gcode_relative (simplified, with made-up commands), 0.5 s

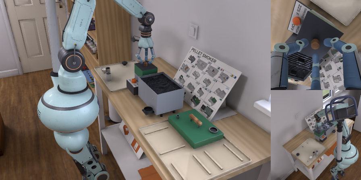R 428 3 216, 0 -1 -100, 100 0 0, 40, tips 0 -28 147, 25 15 147, -24 14 147. Base. Camera -185 -1200 786, 36 79 -50, 91 -41 -1

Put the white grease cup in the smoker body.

G91 G1 X-55.2 Y72.4 Z-2.2 A0.6 B0.0 C0.5 S26.2
M100 (thumb) 0.0 7.5 0.2
M100 (index) -6.6 -3.8 0.1
M100 (middle) 5.6 -2.8 0.2
